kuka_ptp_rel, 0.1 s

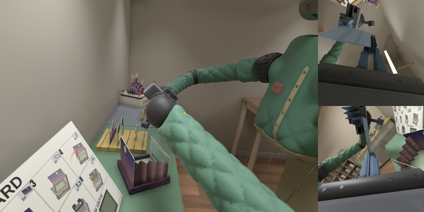R joints 60 58 -77 123 -14 26 -57, 613 -41 261, 1 100 1, 78 0 -63, 0. L joints 54 52 -57 120 -40 32 -107, 656 31 345, 0 -100 -1, 73 -1 68, 14. Torso joints 713. Camera 694 681 519, -6 -94 -33, -100 3 8

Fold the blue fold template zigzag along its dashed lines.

R: PTP_REL {A1 0.31, A2 0.14, A3 -0.32, A4 0.20, A5 -0.10, A6 -0.26, A7 -3.34}
R: GRIP(0.4)
L: PTP_REL {A1 0.82, A2 0.11, A3 -0.91, A4 -0.30, A5 1.30, A6 -0.06, A7 3.32}
L: GRIP(6.8)
